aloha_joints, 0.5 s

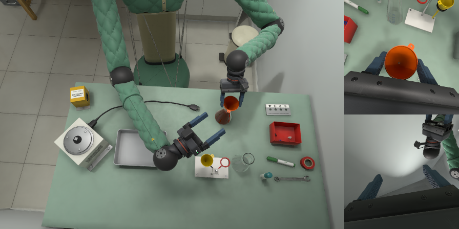R joints 53 -5 -23 64 -63 92 83, 854 188 379, -51 85 15, -77 -37 -52, 99. L joints 23 48 -22 128 -143 91 38, 706 324 188, 57 -2 -82, -5 -100 -1, 71. Torso joints 784. Camera 1094 29 1149, -35 2 -94, 8 100 -1
[0.399, 0.838, -0.386, 2.228, -2.492, 1.584, 0.661, 0.65, 0.919, -0.085, -0.400, 1.118, -1.102, 1.602, 1.443, 0.90, 0.784]

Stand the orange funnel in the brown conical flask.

[0.409, 0.841, -0.381, 2.236, -2.479, 1.599, 0.664, 0.90, 0.919, -0.085, -0.400, 1.117, -1.102, 1.602, 1.443, 0.90, 0.784]
